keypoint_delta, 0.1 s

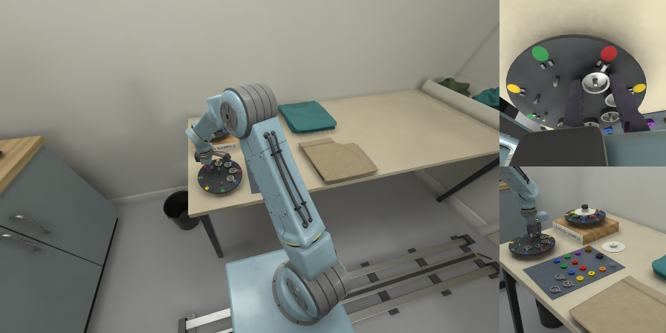R -181 584 516, 0 100 1, -6 -1 100, 30. Camera 639, 0 74 67, 100 0 0

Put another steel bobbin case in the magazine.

R500503500499500529502500470
